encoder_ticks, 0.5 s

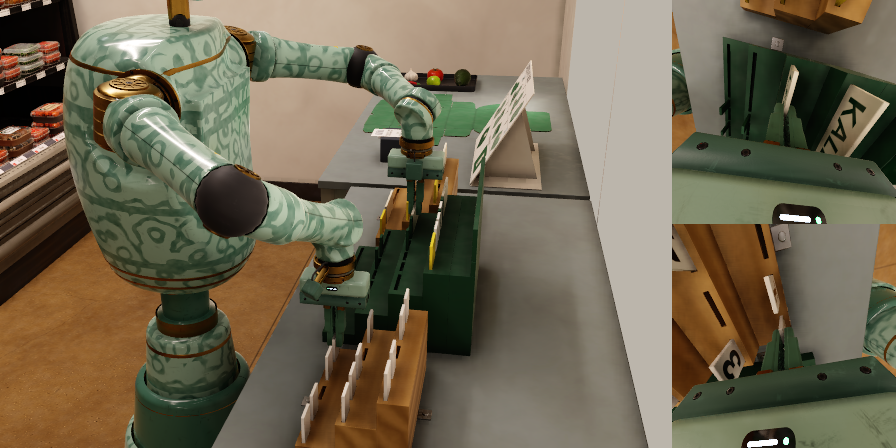R joints 86 46 -116 117 -133 77 -34, 359 -203 59, 0 -1 -100, -100 0 0, 4. L joints 81 42 -89 104 -134 103 -60, 448 188 149, 0 1 -100, 100 0 0, 4. Torso joints 415. Base. Camera 610 -1361 778, -19 90 -39, 98 20 -1
3023,2566,726,3378,538,2925,1657,4,2965,2521,1037,3228,524,3221,1368,4,415,0,0,2048

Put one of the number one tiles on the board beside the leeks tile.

3056,2574,736,3405,557,2954,1648,0,2981,2522,1038,3230,535,3237,1360,24,415,0,0,2048
